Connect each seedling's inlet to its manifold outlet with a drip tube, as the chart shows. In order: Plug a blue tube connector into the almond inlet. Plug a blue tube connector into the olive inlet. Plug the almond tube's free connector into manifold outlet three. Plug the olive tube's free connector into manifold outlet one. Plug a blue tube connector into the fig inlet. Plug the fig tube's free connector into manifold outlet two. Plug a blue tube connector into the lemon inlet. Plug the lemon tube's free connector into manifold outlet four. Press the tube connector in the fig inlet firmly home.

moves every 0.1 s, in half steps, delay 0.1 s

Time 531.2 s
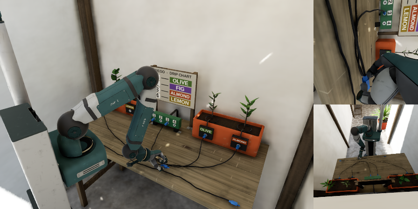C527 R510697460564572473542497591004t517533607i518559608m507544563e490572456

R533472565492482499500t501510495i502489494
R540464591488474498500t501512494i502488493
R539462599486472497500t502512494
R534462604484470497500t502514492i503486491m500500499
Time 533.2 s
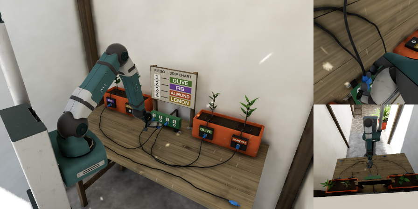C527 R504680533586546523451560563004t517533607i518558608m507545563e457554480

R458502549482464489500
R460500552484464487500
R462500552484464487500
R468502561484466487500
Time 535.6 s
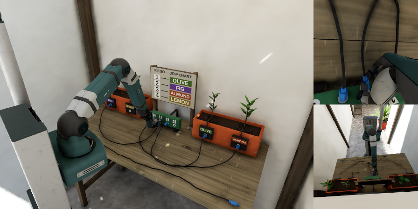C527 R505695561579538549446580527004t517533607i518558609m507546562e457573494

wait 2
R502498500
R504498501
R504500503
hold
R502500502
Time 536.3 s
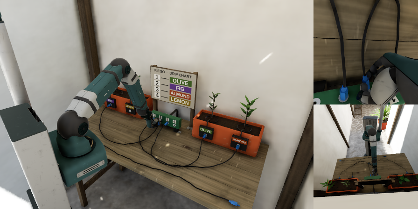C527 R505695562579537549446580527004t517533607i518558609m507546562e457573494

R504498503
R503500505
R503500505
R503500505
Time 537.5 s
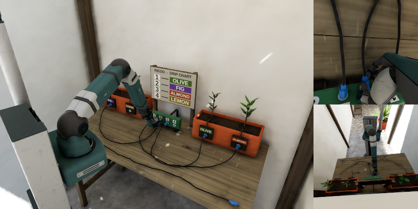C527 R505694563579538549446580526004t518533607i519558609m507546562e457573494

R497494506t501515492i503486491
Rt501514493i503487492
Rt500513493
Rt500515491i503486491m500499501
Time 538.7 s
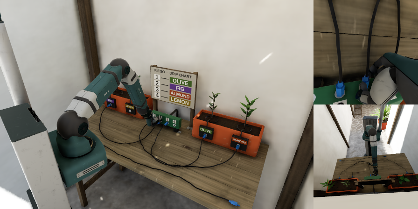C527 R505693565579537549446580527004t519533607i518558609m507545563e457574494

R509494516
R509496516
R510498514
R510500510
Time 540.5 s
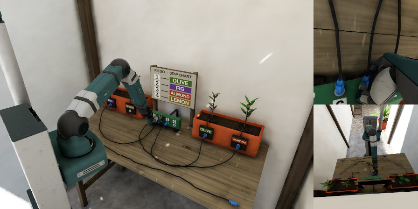C527 R506693566579536550446580528006t518532606i518561607m507543569e457574494

Rt499496500i499505500m499500507
Rt500499499i500501500m499500506
R495498495t500499499i500501500m500501506
R474484475500498500500m500501503
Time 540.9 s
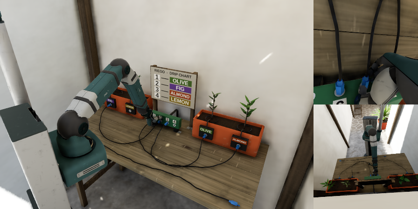C527 R505693565579537549446579528014t517526606i517568608m506543577e456573494

R456466453
R463448436504504503500
R484444432505514507500i500499500m500500499
R489462447509522516500m500500498
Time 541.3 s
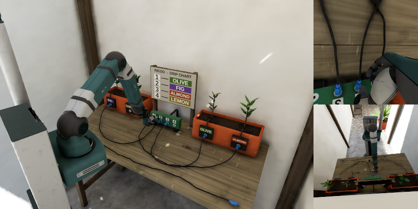C527 R498684554580537548445578531016t517526606i517569608m506544578e453561488

R479482470512528521500
R468494484514530525500m500500498
R465496490516530525500m500500498
R465498492516528525500
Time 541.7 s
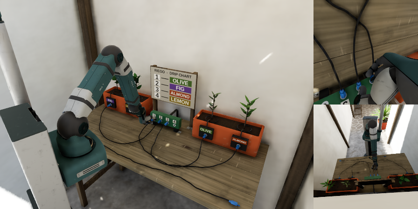C527 R493682549581546535442564549016t517526606i517568608m506544575e450556486

R465500492516528525500
R465498492516528525500
R465498492513528527500
R465498492513528527500
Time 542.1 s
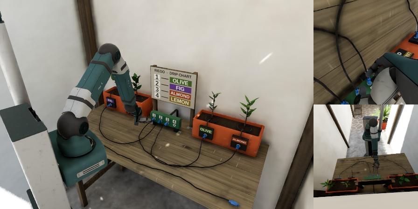C527 R485682546578558525443548567016t517526606i517568608m506544575e447554486

R465500492513528527500
R465498492513528527500
R465498492513528527500
R465498492515528527500
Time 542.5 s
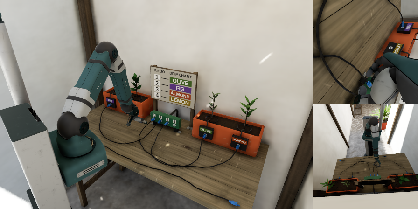C527 R479682544571568516450533580016t517526606i517568608m506544575e445552485

R465500490513528527500
R467498490513528527500
R467498490513528527500
R467500490513528527500
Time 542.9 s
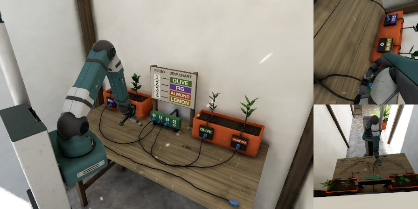C527 R471682542558581510465514593016t517526606i517568608m506544575e443550484

R467500490513528527500
R467500490513528527500
R467500490511526526500
R467500490511526528500
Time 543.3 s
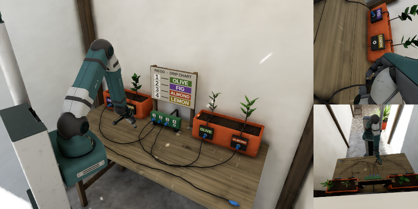C527 R464683539543590508483500599016t517526606i517568608m506544575e441549484

R468498488513528529500
R468500488513528529500
R468500488511526528500
R467502490511526528500
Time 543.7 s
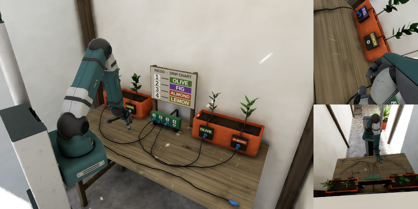C527 R456683537526596509504490599016t517526606i517568608m506544575e439548484

R468500488511526528500
R468502486511526528500
R468500486511526528500
R468502488513526531500
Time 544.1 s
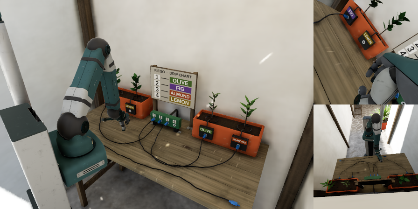C527 R449683535508599514525485596016t517526606i517568608m506544575e437548484

R468502488511526530500
R468502488511526530500
R468502486511526530500
R466502486511526530500
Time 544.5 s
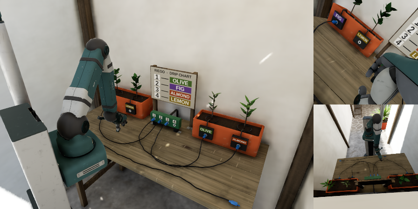C527 R442683532490597522546485588016t517526606i517568608m506544575e435549486

R464504485510524532500
R460510487510524532500
R454520483510522532500
R443542479509516530500
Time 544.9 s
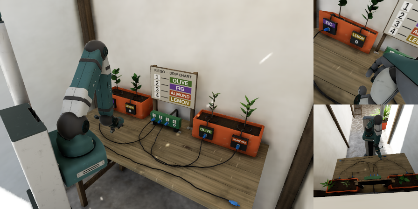C527 R435685530474592530561491579016t517526606i517568608m506544575e434551488

R433560478506508525500
R437568480503500517500
R448562484502494509500
R469538490502494502500
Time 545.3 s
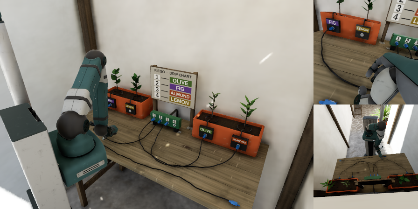C527 R422696526462586535565498576016t517526606i517568608m506544575e428565498

R487514496
hold
hold
R500500500 B499500500
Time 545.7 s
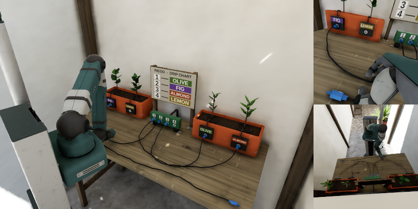C527 R419699525461585535563498577016t517526606i517568608m506544575e426571502

B491500500
B478500500
B469500500
B471500500
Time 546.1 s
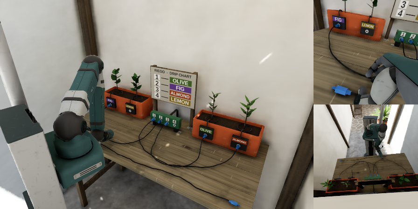C527 R415700522461585534563498577016t517526606i517568608m506544575e423571500

hold
hold
hold
hold
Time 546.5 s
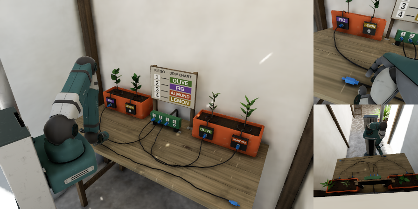C527 R411699518461585534563498577016t517526606i517568608m506544575e417571495

hold
hold
hold
hold
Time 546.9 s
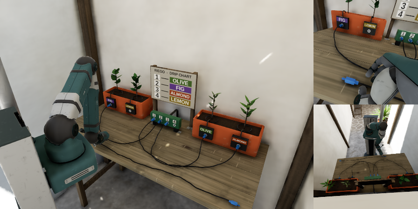C527 R411699518461585534563498577016t517526606i517568608m506544575e418571495

hold
R487506516500496500500
R476514532500492500500
R468524539500490500500
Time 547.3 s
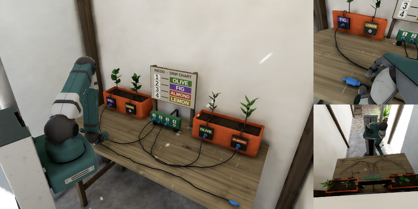C527 R409700520460585534562498579016t517526606i517568608m506544575e417571495

R473532534500492500500
R484534521
R492530509500498500500
R498518502
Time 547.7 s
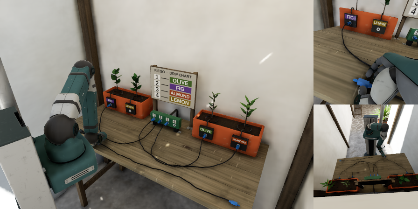C527 R405707526459585532558498581016t517526606i517568608m506544575e413576497

hold
hold
R500502500t500505500i500495500
hold
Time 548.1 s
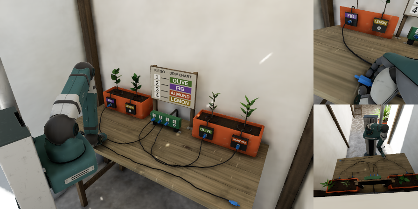C527 R405708526459585532558498581015t517526606i517567608m506544574e413578498

hold
Ri501495500
Rt500502500i501495500
Ri501495500
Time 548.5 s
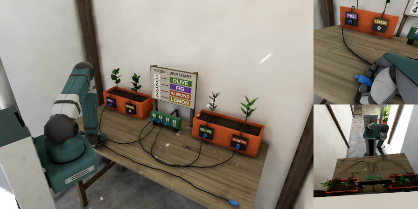C527 R405708526459585532558498581007t517531606i518561608m506544574e413578498

Rt500501500
Rt500502499i500497498m500500499
Rt501506497i501494496m500500497
Rt501509496i502491495
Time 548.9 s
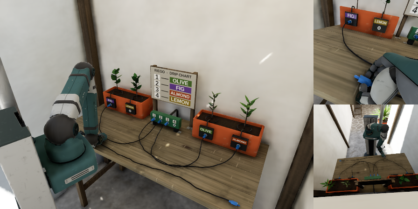C527 R405708526459585532558498581006t518531606i518560608m506544573e413578498

R500500500t500506497i501493497m500500497
R500494500m500500497
R500486500t500506497m500500497
R500474500t500503498i500496499m500500497
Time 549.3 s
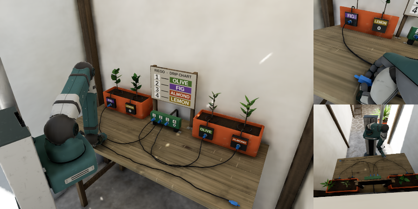C527 R405707526459585532558498581004t518533606i518559607m506544569e413578498

R500466500m500500497
R500458500m500500497
R500456500i501495498m500500497
R500470498
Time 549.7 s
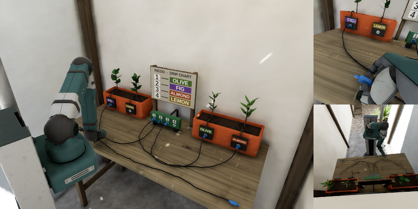C527 R405699526459585532558498581004t518533606i518559608m506544565e413569494

Rm500501498
hold
hold
hold
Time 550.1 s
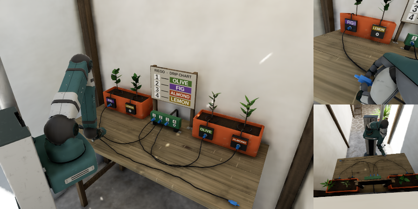C527 R405698526459585532558498581004t518533606i518559608m506545563e413568493

R500524502
R500546502
R500554502
R500542500t500502499i500496499
